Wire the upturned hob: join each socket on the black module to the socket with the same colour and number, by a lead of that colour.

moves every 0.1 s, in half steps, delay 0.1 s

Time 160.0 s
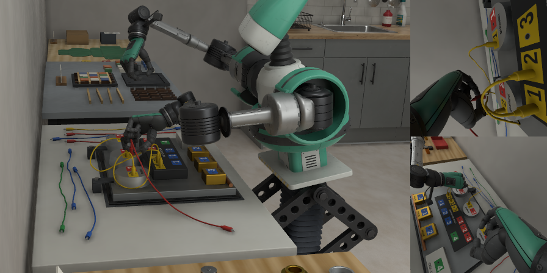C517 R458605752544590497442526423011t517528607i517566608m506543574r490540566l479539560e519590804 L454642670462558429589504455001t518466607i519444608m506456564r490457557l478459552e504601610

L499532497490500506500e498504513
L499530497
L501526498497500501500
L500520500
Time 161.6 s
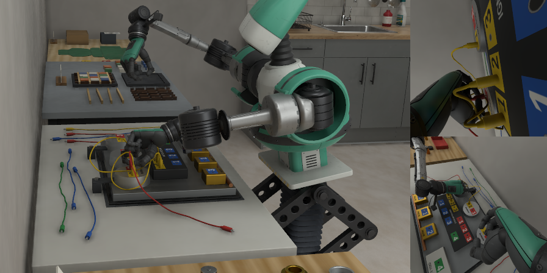C517 R458605752544590497442526423011t517528607i517566608m506543574r490540566l479539560e519590804 L454652670459556428589509456000t516465606i519444608m506456564r490457557l478458552e504605612

L501524503509502505500t506473481r500500498
L499524502508502506500
L500522500
hold
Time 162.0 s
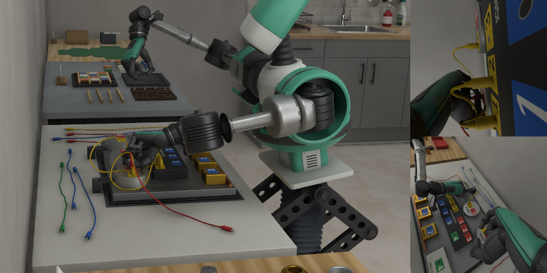C517 R459605752544590497442526423011t517528607i517566608m506543574r490540566l479539560e519590804 L455654671456558432588515456000t514464606i518443608m506455563r490457556l478458551e505607611

hold
L498522499
hold
L498510499500500500500
L500498500
L500496500t507481488i504519485m500501502r500501502l500501501e497490501
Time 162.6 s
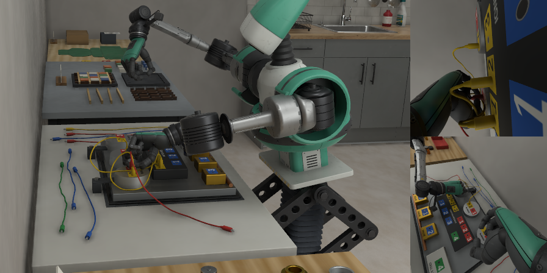C517 R458605752544590497442526423011t517528607i517566608m506543574r490540566l479539560e519590804 L455654671456559432589516456000t513464605i519443609m506455563r490457556l478458551e505607610

L500496500t505495497i501504495m500500506r500502507l500501503
Lt504506500i499492499m500501510r500502506l501503506
Lt503508501i498490500m500501508l501502507
Lt502509501i498490500m500502504r500500502l501501505
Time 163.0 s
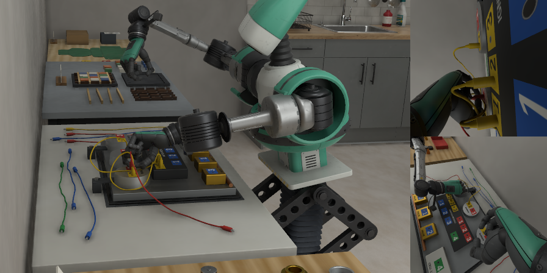C517 R458605752544590497442526423011t517528607i517566608m506543574r490540566l479539560e519590804 L455653671456558432588515456003t517466605i519441607m506456571r490459562l478461555e504606610

Lt501507501i499495500m500500502r500500502
Li500499500r500500502l500500502
L502498501i500501500r500500502l500500501
L505492507r500500502
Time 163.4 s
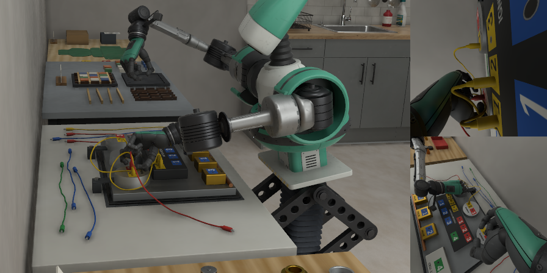C517 R458605752544590497442526423011t517528607i517566608m506543574r490540566l479539560e519590804 L455653671456558432588515456015t518474607i517433608m506456574r490459564l479461559e504606611

L509484518i500501500
L516468531500502500500t500499500
L522452540501504498500
L522436540507514495500t500498500
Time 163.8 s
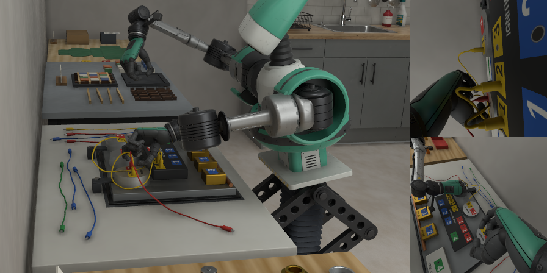C517 R458605752544590497442526423011t517528607i517566608m506543574r490540566l479539560e519590804 L457648675456559432588515455014t518474607i517434608m506456574r490459565l478461560e503604614

L520426531512524490500
L521422502520536483500e517464426
L527422473523546476500t499499500
L541432445525552472500
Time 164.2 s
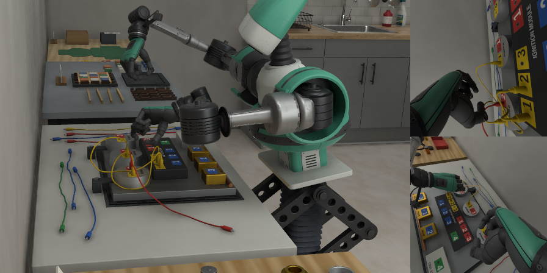C517 R458605752544590497442526422011t517528607i517566608m506543574r490540566l479539560e519590804 L461633680449570449578513439013t518473607i517434608m506456574r490459566l478461560e507598600

L555446427525556468500
L566462415521558463500
L570474410518558460500
L570486410516556459500
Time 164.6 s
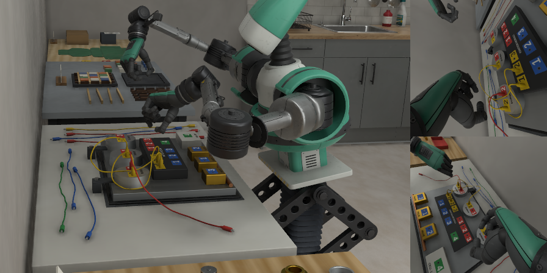C517 R458605752544590497442526423011t517528607i517566608m506543574r490540566l479539560e519590804 L474624666454587482550509414012t517472607i517434608m506456574r490459566l478461560e531597569

L568494411512556459500
L568502411508556457500
L570510410505556455500
L572520411499558453500
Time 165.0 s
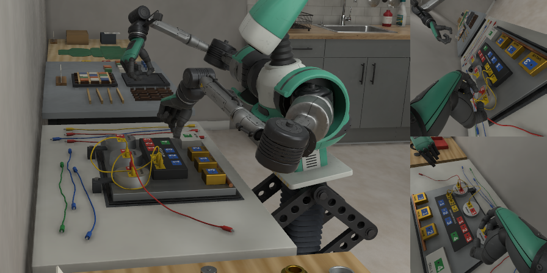C517 R458605752544590497442526423011t517528607i517566608m506543574r490540566l479539560e519590804 L490623648479598504514507401012t517472607i517434608m506456574r490459566l478461560e553598559

L571530413494558454500e515504497
L568542415490558454500e500506500
L566554419484558456500
L559568427479558458500
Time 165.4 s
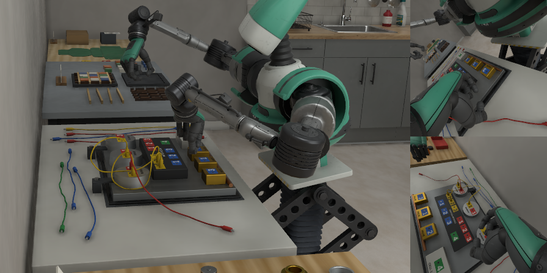C517 R458605752544590497442526423011t517528607i517566608m506543574r490540566l479539560e519590804 L506630630511599501474504403012t517472607i517434608m506456574r490459566l478461560e555600558

L553582435473556460500
L544596448472554463500
L534606459470552467500e452532525
L523602473476540477500e457520523
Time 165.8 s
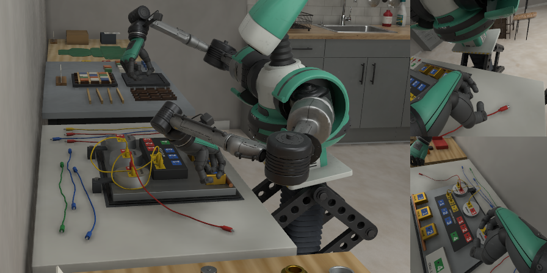C517 R458605752544590497442526423011t517528607i517566608m506543574r490540566l479539560e519590804 L517648617533591476439501421012t517472607i517434608m506456574r490459566l478461560e547606562

L513590484484524487500e469510516
L508568493492512494500e479504510
L504544496496504498500e488502505
L501522498
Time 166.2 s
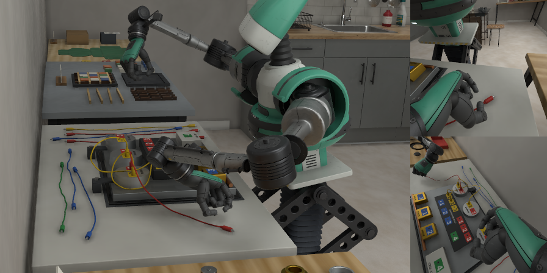C517 R458605752544590497442526423011t517528607i517566608m506543574r490540566l479539560e519590804 L520664613537585461427500432012t517472607i517434608m506456574r490459566l478461560e542608565

hold
hold
hold
L501500498500498500500
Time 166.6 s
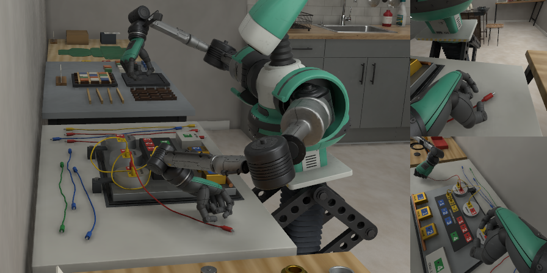C517 R458605752544590497442526423011t517528607i517566608m506543574r490540566l479539560e519590804 L520666613536585461427500432012t517472607i517434608m506456574r490459566l478461560e542608565

L504502497500492500500
L507504495500488500500
L508504493500488500500
L508504493500488500500
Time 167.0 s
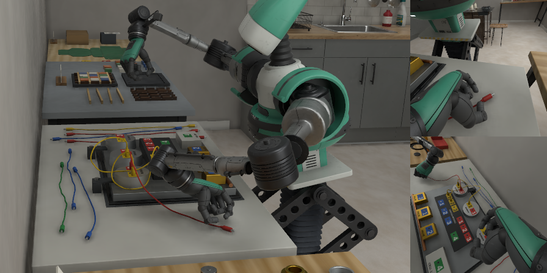C517 R458605752544590497442526423011t517528607i517566608m506543574r490540566l479539560e519590804 L521667612539585464432500427012t517472607i517434608m506456574r490459566l478461560e545608563

L505504494500486500500
L505504494500486500500
L508504493502486501500
L508504493502488501500
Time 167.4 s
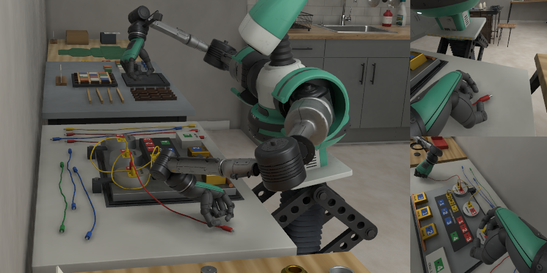C517 R458605752544590497442526423011t517528607i517566608m506543574r490540566l479539560e519590804 L523668611542585468440500420012t517472607i517434608m506456574r490459566l478461560e549608562

L508504493500488500500
L504506496500490500500
L504508497500494500500
L501510498
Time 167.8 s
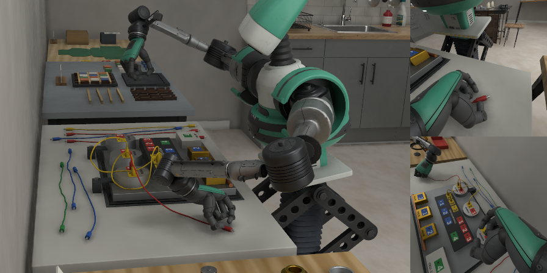C517 R458605752544590497442526423011t517528607i517566608m506543574r490540566l479539560e519590804 L524669610544585471445500416012t517472607i517434608m506456574r490459566l478461560e551607561

L500510500
L499510502
L500510500
L500512500
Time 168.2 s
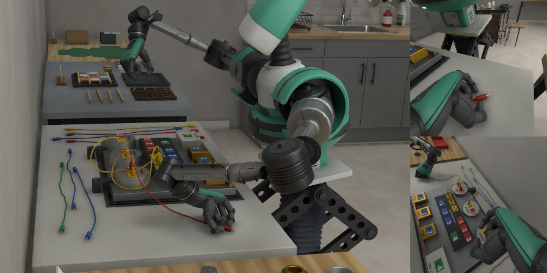C517 R458605752544590497442526423011t517528607i517566608m506543574r490540566l479539560e519590804 L524672610544585471445500416012t517472606i517434608m506456574r490459566l478461560e551608561

L500500500
hold
hold
hold
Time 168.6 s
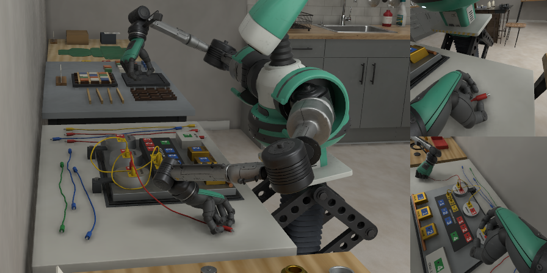C517 R458605752544590497442526423011t517528607i517566608m506543574r490540566l479539560e519590804 L524672610544585471445500416012t517472606i517434608m506456574r490459566l478461560e551608561

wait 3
Lt500498500i500503500
Lt500496500i500505500
hold
Lt500496500i501505500
Li501505500
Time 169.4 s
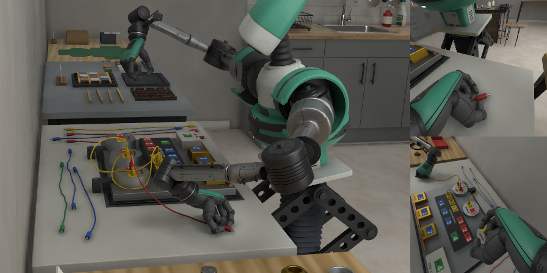C517 R458605752544590497442526423011t517528607i517566608m506543574r490540566l479539560e519590804 L524672610544585471445500416006t518469606i518439608m506456574r490459566l478461560e551608561

Lt500498500i501505500
Lt500498500i500505500
Lt500501499i500501499
Lt500498498i500503498m500500499r500500499l500500499
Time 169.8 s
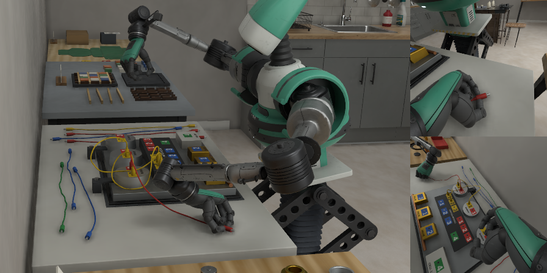C517 R458605752544590497442526423011t517528607i517566608m506543574r490540566l479539560e519590804 L524672610544585471445500416002t518467607i518443608m506456574r490459566l478461560e551608561

Lt501495497i501505497m500500497r500500497l501500497
Lt501496498i501503498
Lt500497499i500503499m500500497r500500497
Lm500500497r500500497l501499497
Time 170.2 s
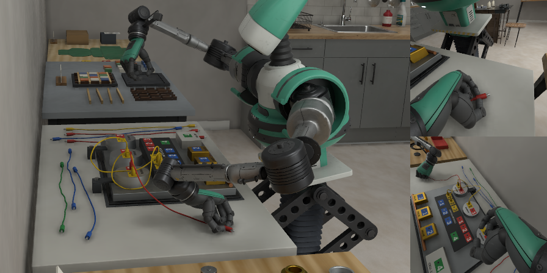C517 R458605752544590497442526423011t517528607i517566608m506543574r490540566l479539560e519590804 L524672610544585471445500416001t518466605i519444607m507456571r490459563l479461557e551608561

Lm500500497
Li501504498m500500497r500500497
L500498500m500500497l500500498
L500486500
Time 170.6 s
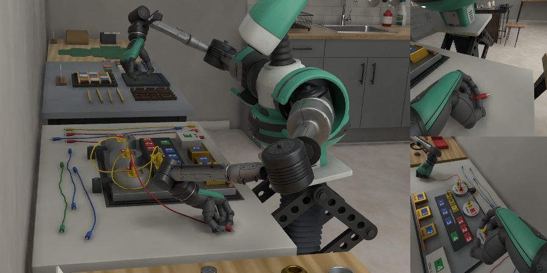C517 R458605752544590497442526423011t517528607i517566608m506543574r490540566l479539560e519590804 L524672610544585471445500416001t518466606i519444608m507456568r491459560l479460554e551608561

L498466499501498503500m500500497r499499498l500499499
L489436499505490507500
L478412500509480513500
L462402499514466525500t500497499r500499499l500499499
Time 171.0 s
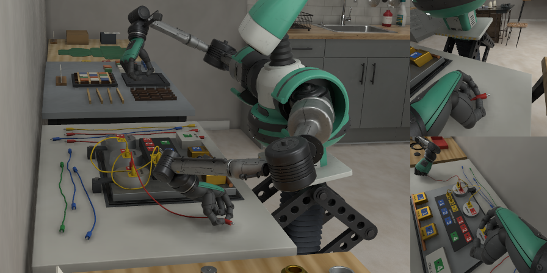C517 R458605752544590497442526423011t517528607i517566608m506543574r490540566l479539560e519590804 L522662610542587475450500414001t518466606i519444608m507456565r490459558l479459553e555604559

L449402499518456536500t501496498i501505497m500499499
L436408499515450541500t501495498i501506497r500499499l500499499
L426416500511448544500t501494497r500499499l500500499
L419424501509446545500t500493497i501507496m500500499
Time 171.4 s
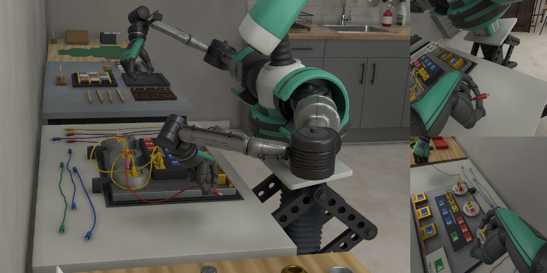C517 R458605752544590497442526423011t517528607i517566608m506543574r490540566l479539560e519590804 L509642611522597495480500402001t518466606i519444607m507455564r490458557l478458552e566597556

L414430506505446547500i501508496r500499499l500500499
L411438508501446547500
L407444511494446546500t501492496e507482499
L404452516488446546500i502509495
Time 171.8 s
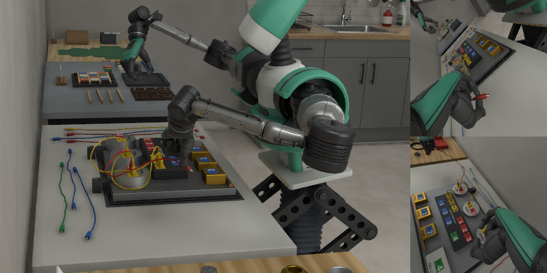C517 R458605752544590497442526423011t517528607i517566608m506543574r490540566l479539560e519590804 L489628612489599499519501402001t517466606i519444608m507455563r490457556l478458551e571593556

L401454522485446546500
L403458532482448545500
L407464542476448542500
L419470562471446539500
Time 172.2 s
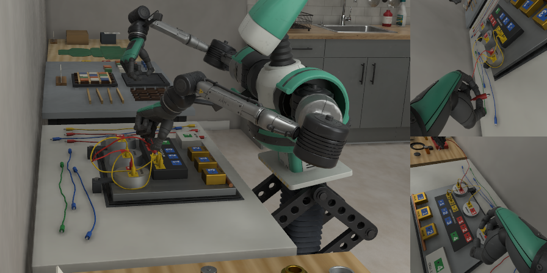C517 R458605752544590497442526423011t517528607i517566608m506543574r490540566l479539560e519590804 L468619616464590477555501416001t518466606i519444608m507455563r490457556l478458551e559592557

L439478581468446537500
L482488596466446536500
L526498599466448532500
L553506581475464523500e391482586
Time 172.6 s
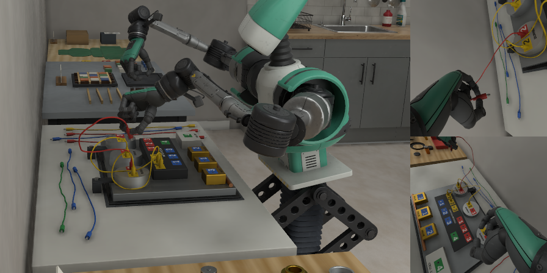C517 R458605752544590497442526423011t517528607i517566608m506543574r490540566l479539560e519590804 L459615631459571443582502443001t518466606i519444608m507455563r490457556l478458551e529588571

L560512559484480514500e430486568
L547518535
L530516520
L513512509t501493497i501507496
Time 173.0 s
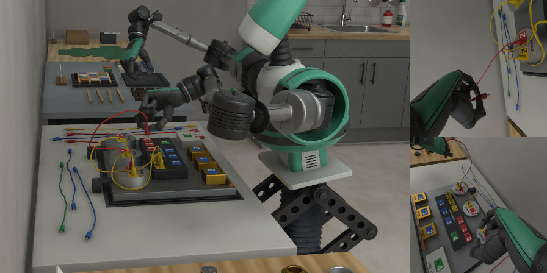C517 R458605752544590497442526422011t517528607i517566608m506543574r490540566l479539560e519590804 L469617642462562431589504454001t518466606i520444608m507455563r490457556l478458551e520587580

Lt501496498i500505497
Lt501497499i500504498
Lm500500501l501500501
Lr500500501
